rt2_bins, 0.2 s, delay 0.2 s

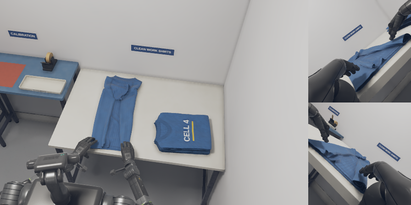R 524 -118 811, 54 19 -82, 77 28 57, 96, tips 14 -10 124, 22 102 125, 4 103 125, -13 104 122, -28 100 105. L 523 88 811, 53 -20 -82, -77 29 -57, 96, tips 15 9 124, 21 -104 125, 4 -103 125, -13 -104 122, -28 -102 104. Base. Camera -434 -367 2444, 65 6 -76, 13 -99 4

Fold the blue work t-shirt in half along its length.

0 127 128 124 128 128 128 2 128 128 128 128 128 128 128 128 128 128 128 128 128 128 128 128 128 125 128 128 128 0 128 128 128 128 128 128 128 128 128 128 128 128 128 128 128 128 128 128
